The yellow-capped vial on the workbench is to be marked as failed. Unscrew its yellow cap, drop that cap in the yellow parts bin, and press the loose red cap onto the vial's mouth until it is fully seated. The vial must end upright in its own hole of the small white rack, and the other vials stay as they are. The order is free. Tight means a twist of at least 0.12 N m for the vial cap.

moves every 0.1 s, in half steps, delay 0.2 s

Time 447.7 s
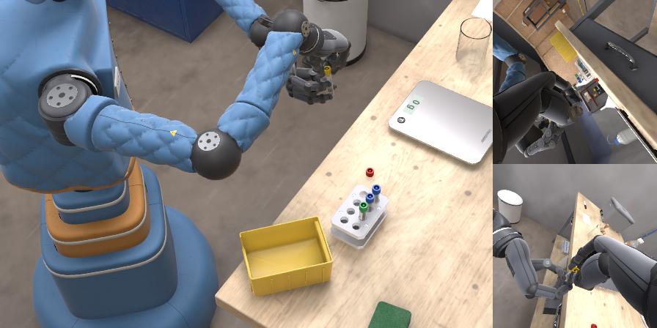C551 R522815565500600500579500562006t517536623i524556624m506560623r486543556e467780482 L524831565592500461539500592000t520461621i525437623m506463603r486437619e444821667

L503498505
hold
Lm500501501
Lm500501502
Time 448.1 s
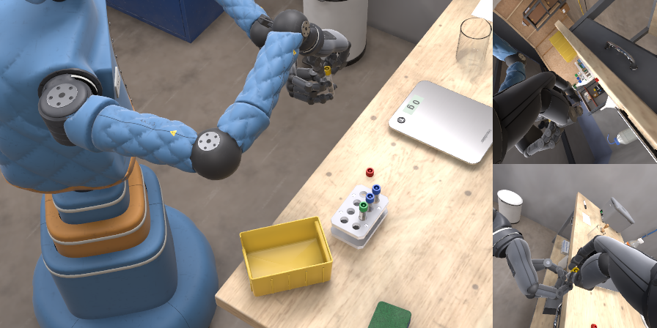C551 R522815565500600500579500562006t517536623i524556624m506560623r486543556e467780482 L525831565592500461539500592000t520461621i525437623m506462602r486437619e444820667

Lm500501502
hold
Lt500498498i500497499m500500499r500497500
Lt498510500i501494499r500495500
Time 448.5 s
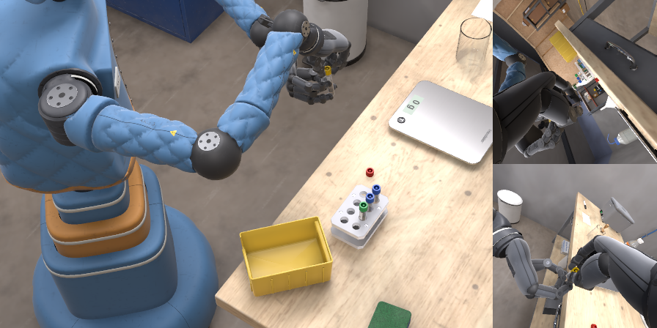C551 R523815565500600500579500562006t517536623i524556624m506560623r486543556e467780482 L525831565592500461539500592000t520462621i525437623m506463603r486438619e444820667

Lt498514499i501494499m500499499r499493500
Lt498514500i500496500r500496499
Lt500501501i500501501m500499501r500501500
Lt501494501i500503501m500500502r500504500
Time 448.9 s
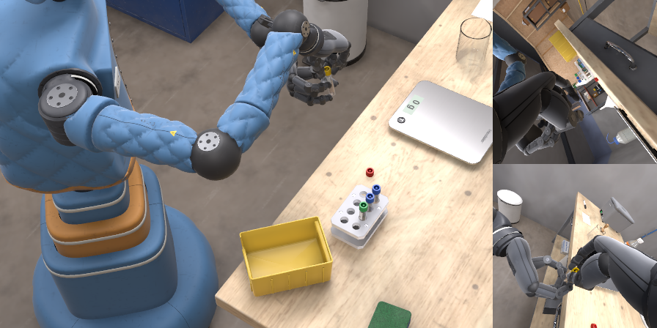C551 R522815565500600500579500561006t517536623i524556624m506560623r486543556e467780481 L525831565592500462538500592009t518472621i526432622m506462602r485431619e444820667

Lt501492500m500500503
Li500505500m500500503r500505500
Lt501497500i499506500r501507499
Li499506499r501509499
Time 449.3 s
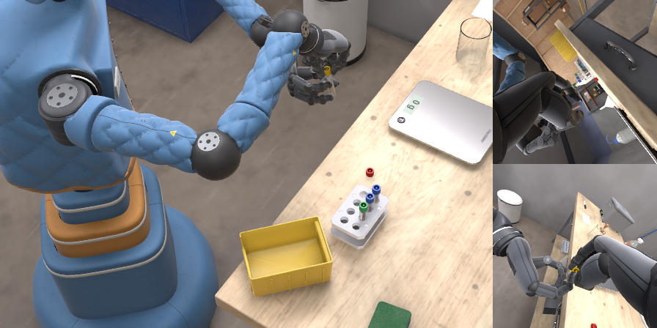C551 R522815565500600500579500562006t517535623i524556624m506560623r486543556e467780481 L525831565592500462538500592003t519468621i525434623m506463604r486433620e444820667

Lt500499500m500499500r501508498
Li500500499m500498498
Li500496499r500503497
Lt500498499i501494499m500502494r500500498
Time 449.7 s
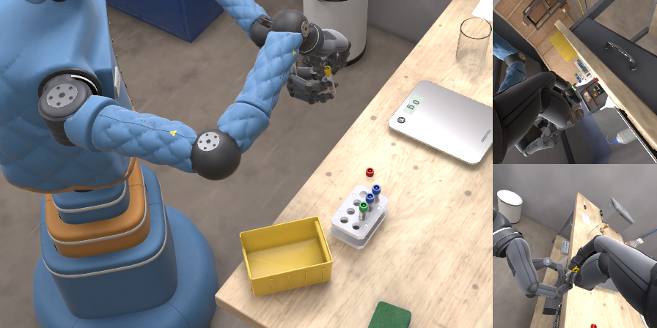C551 R522815565500600500579499562006t516536623i524556624m506560623r486543556e467780481 L525831565592500461539500592000t519467622i525439622m506463604r486437620e444820667

Lt501497499i500496501m500506492r500498498
Lt501496498i500499501m500506491r500497499
Lt500498499m500506490r500498500
Lt500501501i500501500m500502494r500500502
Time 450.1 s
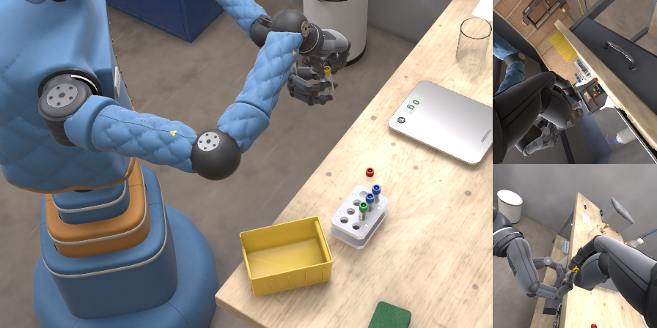C551 R522815565500600500579500562006t516536623i524556624m506560623r486543556e467780481 L525831565592500462538500592000t520465620i525434622m506467595r486434618e444820667

Lt499503501m500498498r500503502
Lt499502501m500497501r501506501
Lm500497502
Lm500499502r500505499
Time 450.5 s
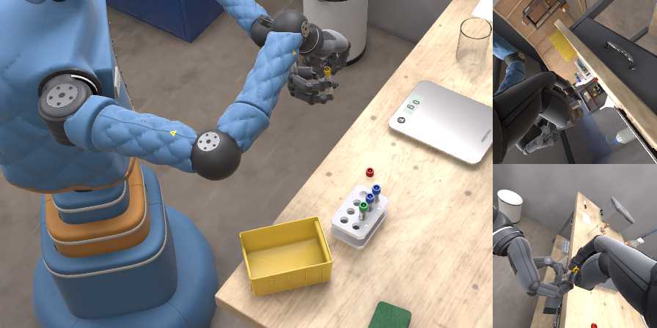C551 R522815565500600500579500562006t516536623i524556624m506560623r486543556e467780481 L525831566592500462538500592000t520466621i525435622m506468589r486434620e444820667

Lr500503498
Lr500501498
Lr500498498
Lr500498498
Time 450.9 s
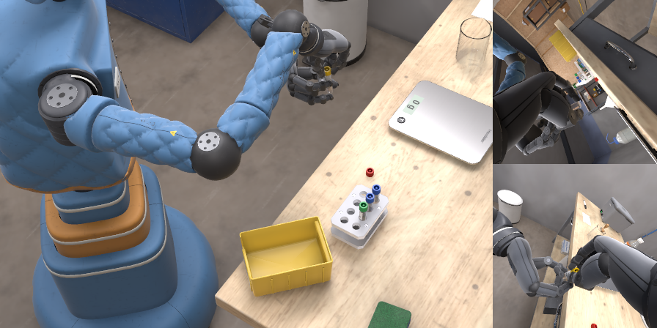C551 R522815565500600500579500562006t516536623i524556624m506560623r486543556e467780481 L525831565592500462538500592000t519467621i525435622m506466591r486437619e444820667

Lr500498499
L500496500
L502496499r500501502
Ri499490496 L502496499r500504502
